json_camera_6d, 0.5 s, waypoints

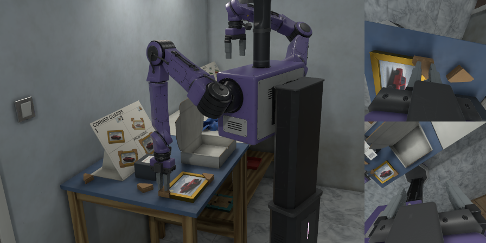R 252 -316 1710, 5 95 31, 72 -25 65, 94. L -77 268 1494, 3 97 25, -90 -8 42, 20. Base. Camera 757, -5 -95 -31
{"right": {"position": [0.252, -0.316, 1.710], "rotation": [-0.694, -0.188, 0.695, 0.718, -0.251, 0.649], "gripper": 0.094}, "left": {"position": [-0.077, 0.268, 1.494], "rotation": [-0.430, 0.242, -0.870, -0.902, -0.083, 0.423], "gripper": 0.020}, "base": [0.000, 0.000, 0.000]}

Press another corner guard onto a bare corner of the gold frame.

{"right": {"position": [0.252, -0.316, 1.710], "rotation": [-0.694, -0.188, 0.695, 0.718, -0.251, 0.649], "gripper": 0.094}, "left": {"position": [-0.077, 0.267, 1.497], "rotation": [-0.428, 0.300, -0.852, -0.902, -0.087, 0.422], "gripper": 0.000}, "base": [0.000, 0.000, 0.000]}
